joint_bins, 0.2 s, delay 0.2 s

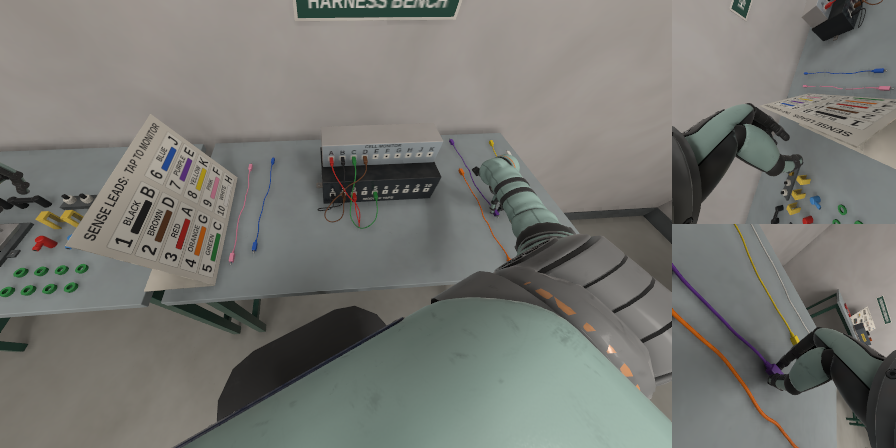R joints 6 53 12 54 43 -100 110, 240 -742 16, -16 6 -98, -35 -94 0, 2, tips 13 27 105, 13 47 106, 5 37 55. L joints 66 87 -51 105 112 -68 7, 500 325 353, 17 18 -97, -72 70 0, 15, tips 13 -20 104, 13 -59 105, 5 -36 62. Torso joints 359. Base. Head -26 55. Camera 71 -33 628, 49 -25 -83, -44 -90 1

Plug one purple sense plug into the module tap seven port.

126 129 133 135 132 118 129 0 128 128 128 128 128 128 128 128 128 128 128 128 128 128 128 128 48 128 128 128 128 128 128 128 128 128 128 128 128 128 128 128
